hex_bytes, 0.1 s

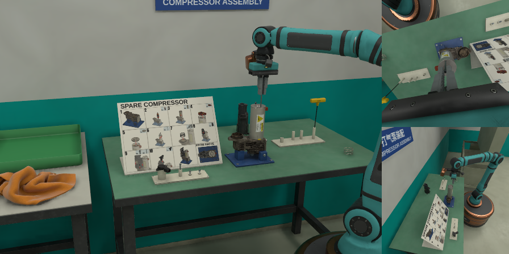R 295 391 1606, -1 100 0, -96 -1 -27, 7. Camera 1444, 0 32 95, 100 0 0

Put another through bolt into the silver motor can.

803804879800800800FFF
